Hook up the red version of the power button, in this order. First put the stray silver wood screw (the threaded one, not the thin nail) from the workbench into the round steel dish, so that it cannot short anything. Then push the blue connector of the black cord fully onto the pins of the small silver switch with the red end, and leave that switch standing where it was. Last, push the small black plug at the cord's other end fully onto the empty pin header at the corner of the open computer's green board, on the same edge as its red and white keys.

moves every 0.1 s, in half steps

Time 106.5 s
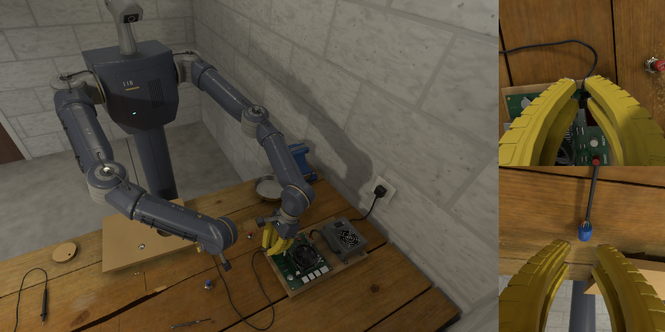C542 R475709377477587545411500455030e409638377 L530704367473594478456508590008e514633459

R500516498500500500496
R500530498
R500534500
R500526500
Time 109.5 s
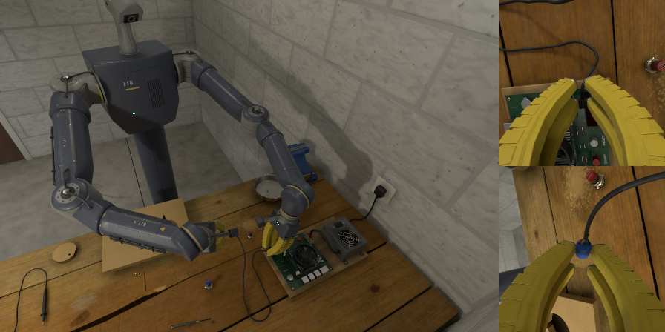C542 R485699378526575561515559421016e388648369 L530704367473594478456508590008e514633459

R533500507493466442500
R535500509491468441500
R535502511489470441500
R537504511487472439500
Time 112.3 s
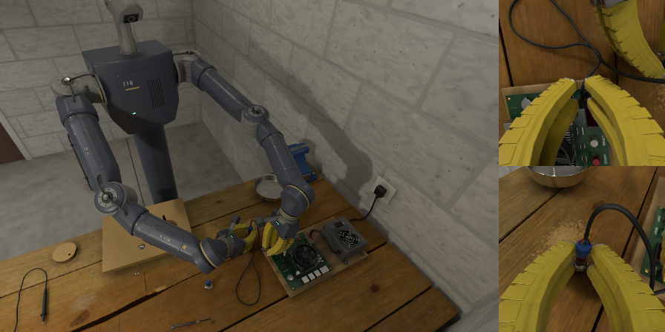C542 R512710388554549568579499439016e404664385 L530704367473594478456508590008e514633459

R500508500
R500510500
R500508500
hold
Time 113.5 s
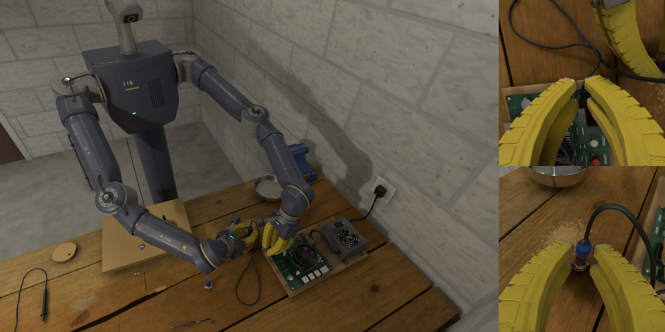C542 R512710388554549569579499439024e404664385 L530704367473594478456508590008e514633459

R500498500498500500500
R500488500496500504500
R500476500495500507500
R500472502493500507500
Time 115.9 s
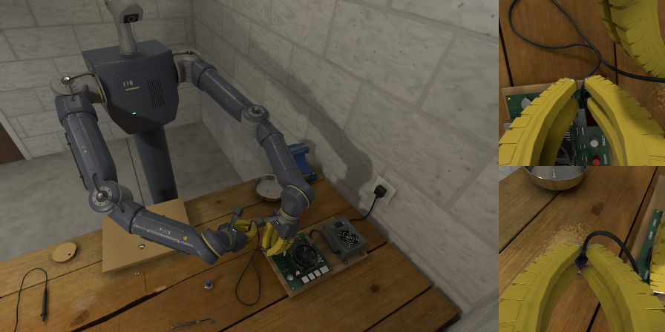C542 R512705388551556565579500438005e403661382 L530704367473594478456508590008e514633459

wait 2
R500502500500500500507
R500506500
R500510500500500500505
R500514500
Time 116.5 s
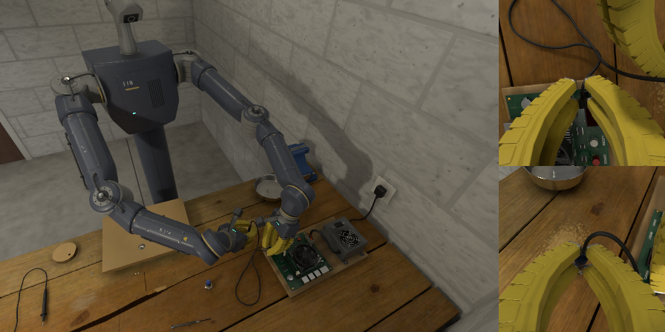C542 R512705388551555565579499438004e403661382 L530704367473594478456508590008e514633459

R500516500
R498520502
R498522502
R498526500498500502490
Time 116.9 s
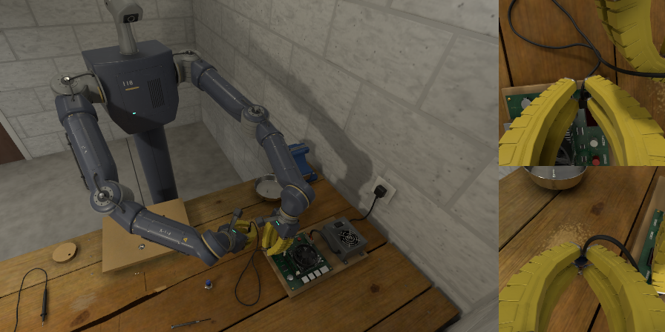C542 R513706388552555566579499438004e403661382 L529704367473594478456508590008e514633459

R498528500498500502495
R498530500498500504495
R498532500
R498534500
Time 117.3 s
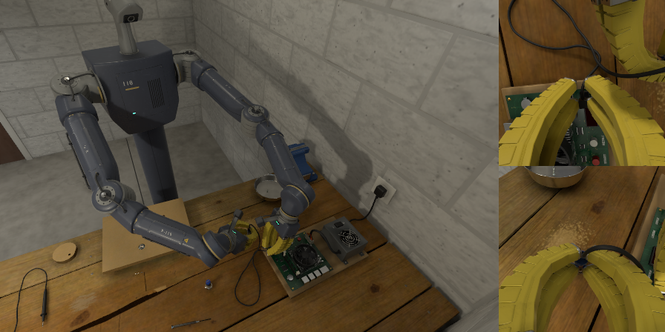C542 R513707388551555566579500439004e404661383 L529704367473594478456508590008e514633459

hold
R498530500
hold
hold
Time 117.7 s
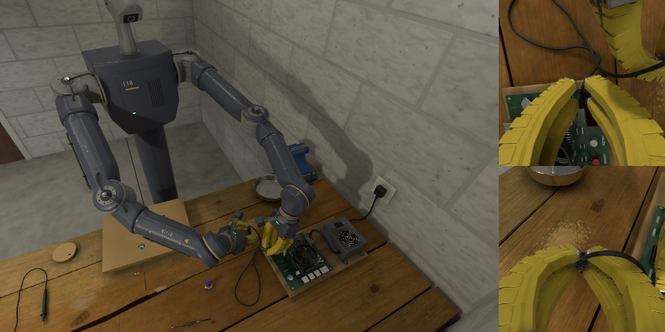C542 R513708388551555566579500439004e405661383 L529704367473594478456508590008e514633459

hold
hold
hold
R496522500
R496516500
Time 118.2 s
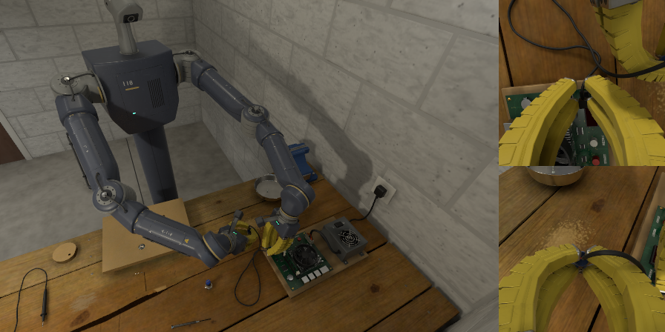C542 R513708388551555566579499439004e404661383 L529704367473594478456508590008e514633459

R496512500
R498510500
R498506500
R498502500
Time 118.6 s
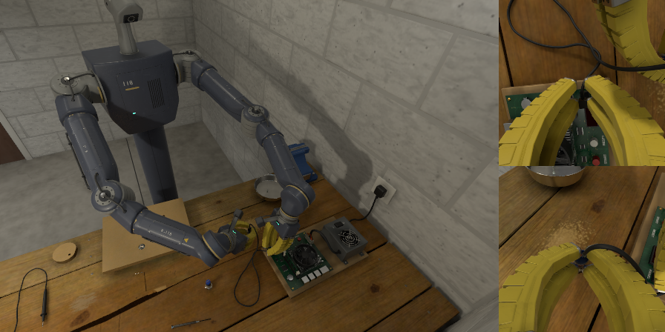C542 R513707388551556565579500439005e404661383 L530704367473594478456508590008e514633459

R500500500
R500498502500500500500
R500498502
hold
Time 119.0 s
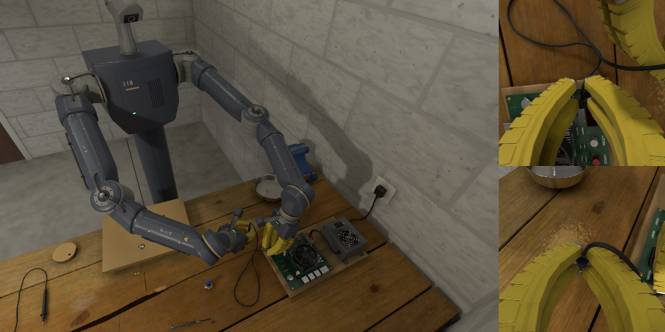C542 R512706389551556565579500439003e403661382 L530704367473594478456508590008e514633459

hold
hold
hold
hold
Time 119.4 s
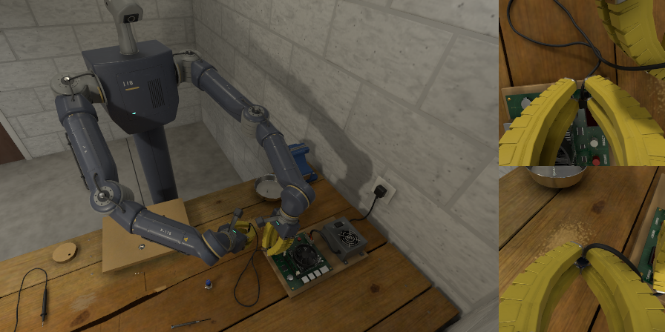C542 R512706388551556565579500439001e403661382 L530704367473594478456508590008e514633459

R500500500500500500506
hold
hold
hold
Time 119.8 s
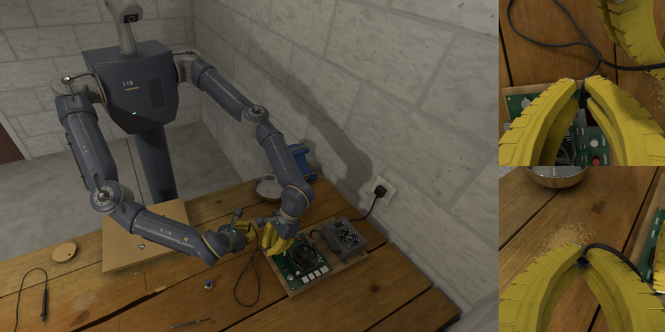C542 R512706388551556565579500439008e403661382 L530704367473594478456508590008e514633459

hold
hold
R500496498
R500494496500500500494
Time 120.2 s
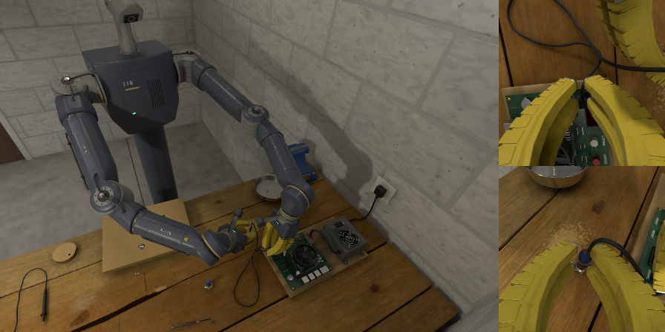C542 R512706388551556565579500439014e403661382 L530704367473594478456508590008e514633459

R500494496
hold
hold
hold
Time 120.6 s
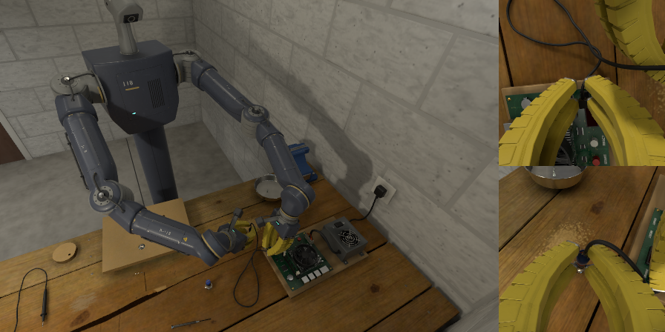C542 R512705388551556565579500439009e403660382 L530704367473594478456508590008e514633459

hold
hold
hold
R502504500496500504500
R502508498493500507500
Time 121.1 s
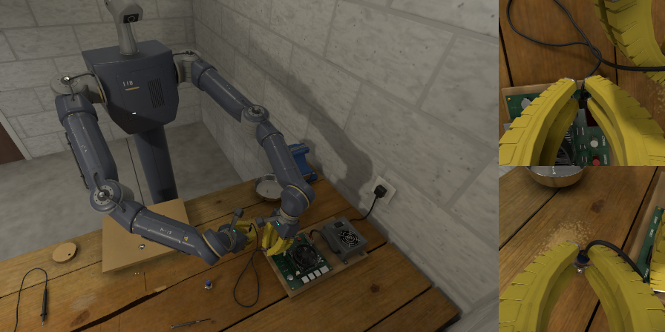C542 R512705388550557565579500439009e404660382 L530704367473594478456508590008e514633459

R502508500
R500506500496500502500
R500506502
hold
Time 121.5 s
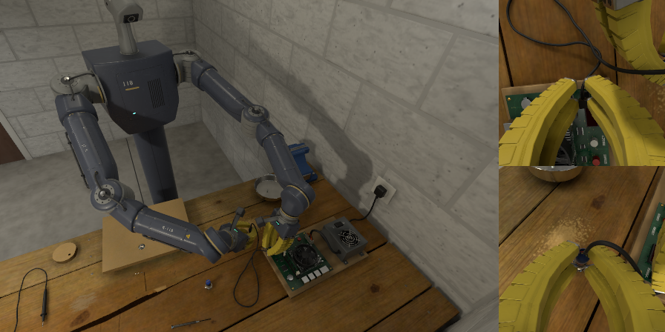C542 R513707388549560563579500439009e404659382 L530704367473594478456508590008e514633459

R500504502
R500504500500500500497
R500504502500500500504
hold
hold
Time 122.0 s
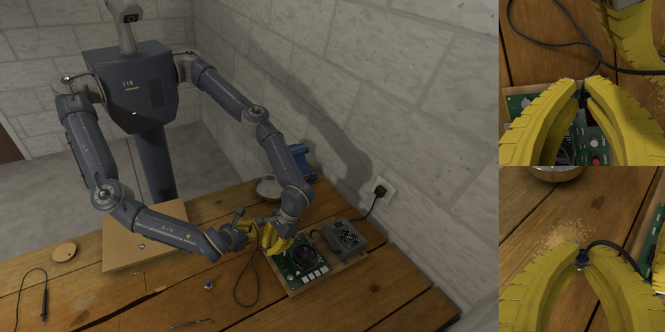C542 R513707388549560563579500439008e404659382 L530704367473594478456508590008e514633459

R500504500
R500504500500500500506
hold
hold
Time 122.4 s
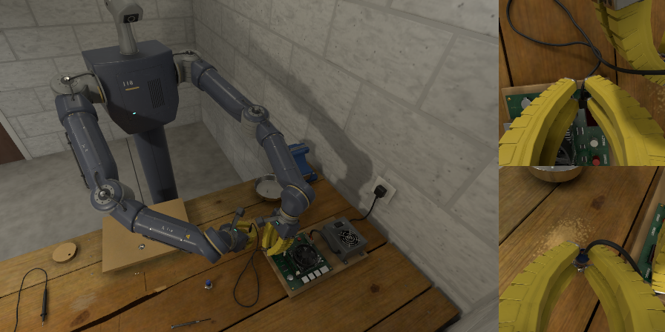C542 R513707388549560563579499439008e404659382 L530704367473594478456508590008e514633459

R500506502
R500508504
R500510504
R500512504
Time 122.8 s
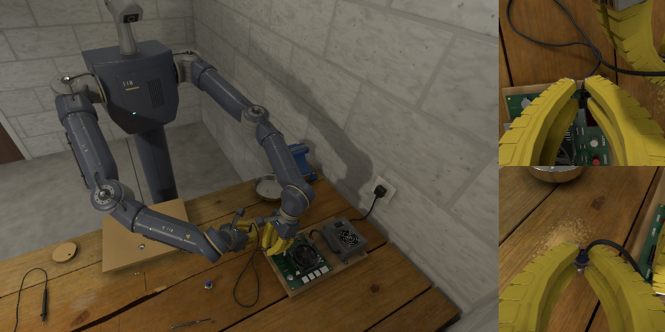C542 R513707388550560563579499439008e404660382 L530704367473594478456508590008e514633459

R498514504
R498516504
hold
hold
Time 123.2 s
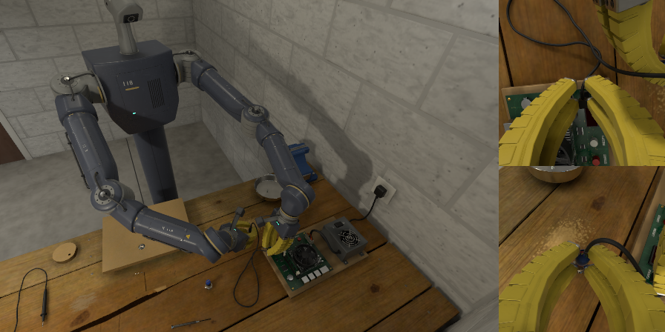C542 R513707388550560563579499439008e404660382 L530704367473594478456508590008e514633459

R498516502
R498520504
R498522504
hold
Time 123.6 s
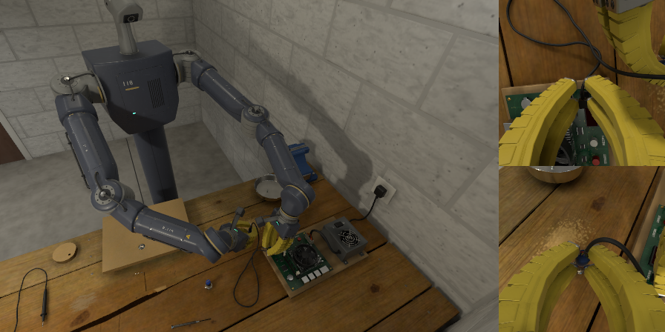C542 R513707389550559563579499439008e404660382 L530704367473594478456508590008e514633459

R496524504
R496526504
hold
R496526502
hold
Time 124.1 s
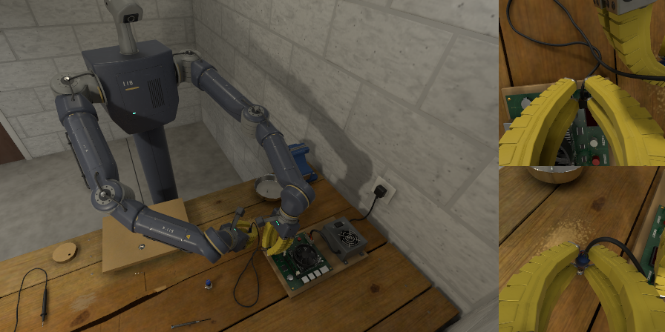C542 R513707389550559563579499439008e404660382 L529704367473594478456508590008e514633459

hold
R496528502498500504500
R494530503497500506500
R494530503
R492532503497500506490
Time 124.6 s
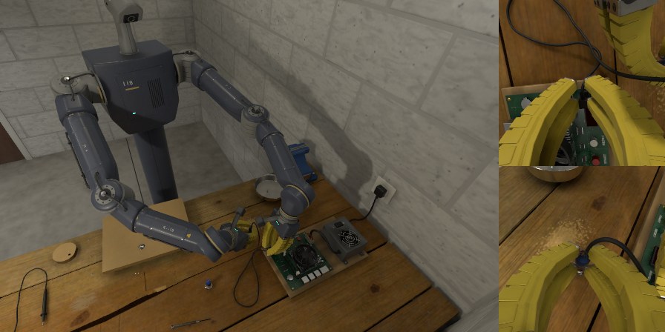C542 R513707389550560563579499439008e404660382 L529704367473594478456508590008e514633459

R492534505497500506500
R492534503
R492534503496500504500
hold
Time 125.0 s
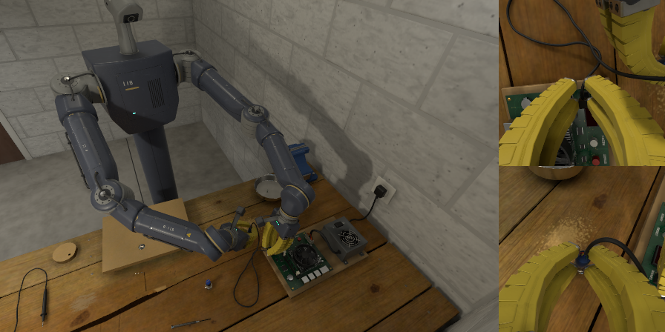C542 R513708389549561562579499439008e404660382 L530704367473594478456508590008e514633459

hold
hold
hold
R494532503
R494534503
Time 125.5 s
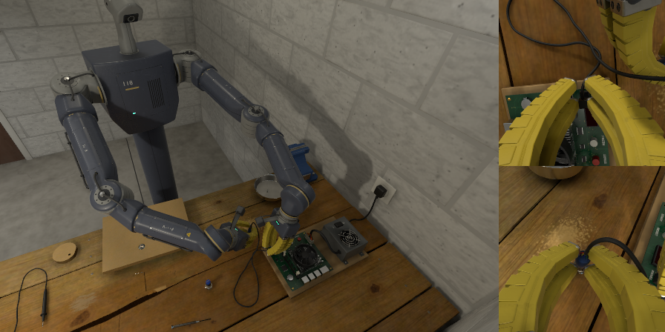C542 R513708389549561562579498439008e404660382 L529704367473594478456508590008e514633459

R494536503
hold
R492536503
hold
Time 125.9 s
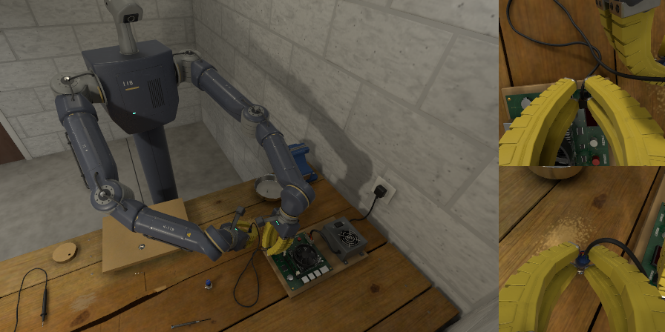C542 R513708389549561562579498439008e404660382 L529704367473594478456508590008e514633459

hold
R494530501
R494522501
R494516499
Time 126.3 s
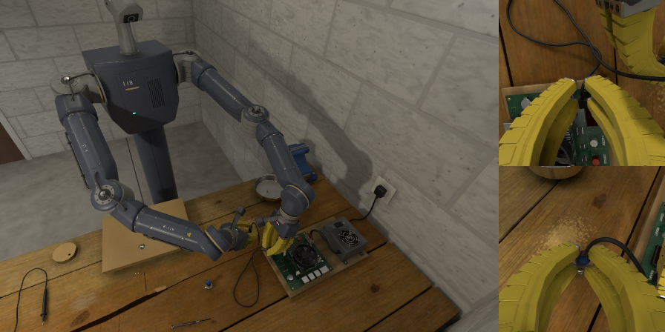C542 R513708389549562562579499439007e404660382 L530704367473594478456508590008e514633459

R496510498
R498506498498500504497
R498500496
R499496494
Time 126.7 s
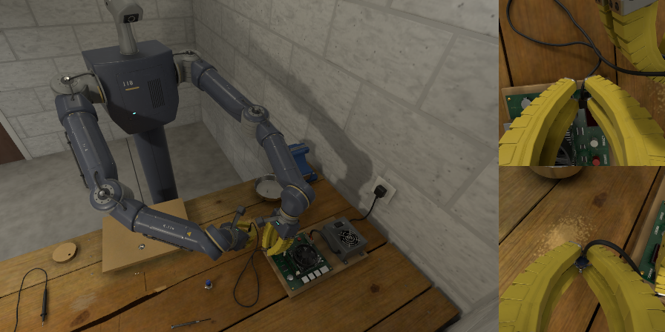C542 R512707388548563561579500439003e404659382 L530704367473594478456508590008e514633459

R499494494
R500494498
R500496500500500500505e500506502
R500498500500500500504
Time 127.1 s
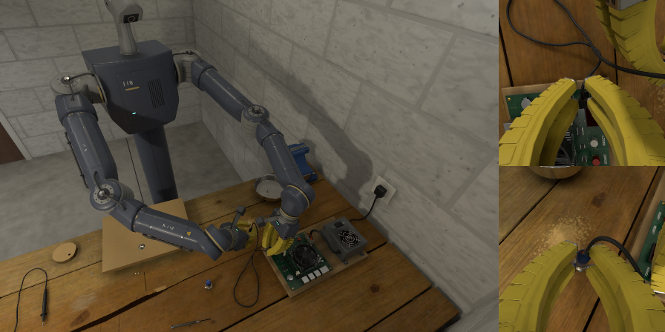C542 R513706388548563561579500439013e404659382 L530704367473594478456508590008e514633459

hold
hold
hold
hold
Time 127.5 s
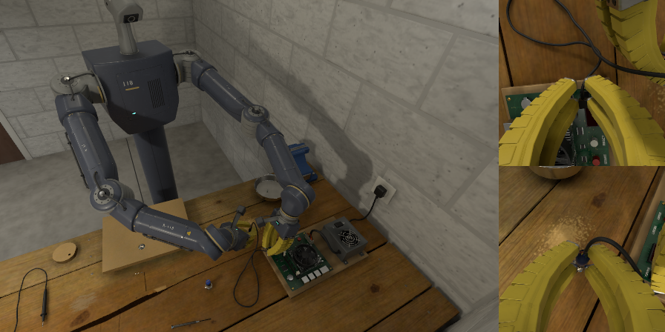C542 R513706388548563561579500439009e404659382 L530704367473594478456508590008e514633459

R500500500498512502511
R498500500498526504500
R496502500496540504500
R496502498496550504531
